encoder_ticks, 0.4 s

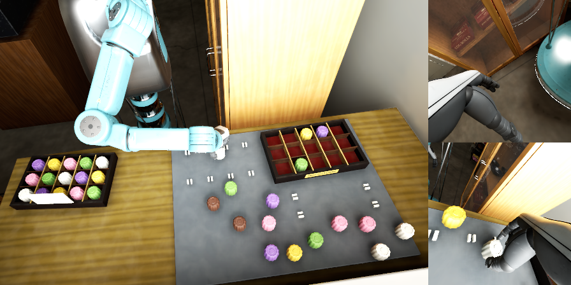R joints -46 38 49 111 91 -72 -68, 212 -478 865, 0 0 -100, 74 67 0, 28, tips 15 17 124, 15 77 125, 7 43 74. L joints -25 22 -17 53 40 -3 -13, 40 350 493, -34 0 -94, -94 0 34, 96, tips 15 12 123, 21 -106 124, 4 -106 125. Torso joints 341. Base. Camera 78 -991 1642, 13 57 -81, 95 -31 -6
1524,2479,2606,3311,3089,1233,1271,28,15,17,124,15,77,125,7,43,74,1769,2301,1860,2655,2507,2013,1903,96,15,12,123,21,-106,124,4,-106,125,341,0,0,2048

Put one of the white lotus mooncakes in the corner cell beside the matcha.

1526,2477,2602,3307,3087,1235,1268,22,15,22,124,15,72,125,7,43,74,1769,2302,1860,2656,2506,2013,1903,96,15,12,123,21,-106,124,4,-106,125,341,0,0,2048
